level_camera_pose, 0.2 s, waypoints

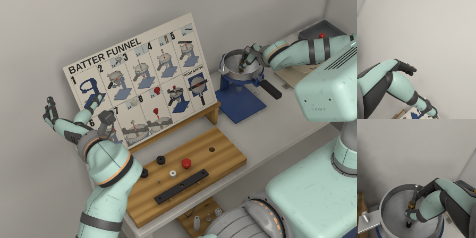R 194 1040 1150, -55 82 15, 27 0 96, 12, tips 13 21 105, 13 56 106, 6 36 57. L -213 678 646, 0 5 100, 99 -14 0, 81, tips 13 10 103, 18 -89 104, 3 -89 105. Base. Camera 1230, -1 75 66, 100 1 0
R548760538445582515527500596012t500500500i500500500m500500500 L447670411500505600599486500081t500500500i500500500m500500500 B500500500

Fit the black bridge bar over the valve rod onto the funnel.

R551755536445582515526500597015t499497500i499504500m500500505
